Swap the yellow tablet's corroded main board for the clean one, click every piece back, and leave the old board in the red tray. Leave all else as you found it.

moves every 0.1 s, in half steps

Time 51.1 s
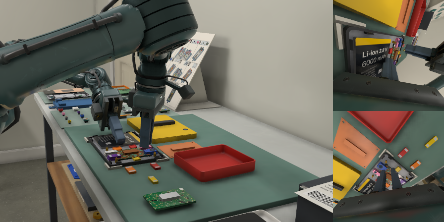C514 R488573459490599508480505402015e498503383 L474579476537554425521416450000e386536549

R495502519498466494500e494500528
R495504519498466494500e492498529
R496504519498464494500
R496502519498464494500
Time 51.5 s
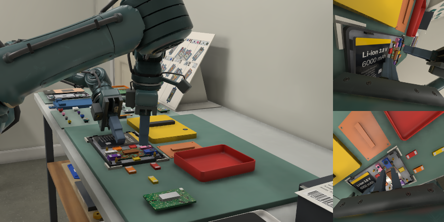C514 R486573464493600504510504401015e497503389 L474579476537554425521416450000e386536549

R496502519498466494500
R496504519496466495500
R498504516498468494500
R499504513498470494500
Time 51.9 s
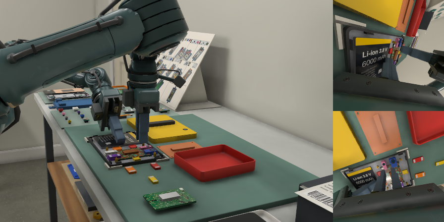C514 R485574467497600501535502406015e495504394 L474579476537554425521416450000e386536549

R498508511499480496500
R496512512499490498500
R499508509500496500500
hold
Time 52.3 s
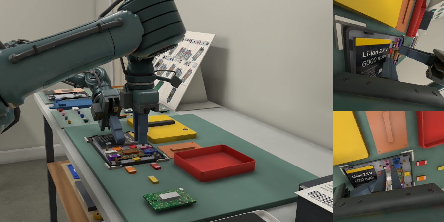C514 R485575469499600500542501409015e495505396 L474579476537554425521416450000e386536549

hold
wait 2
R503514501
R503526501
R503524501498500501500
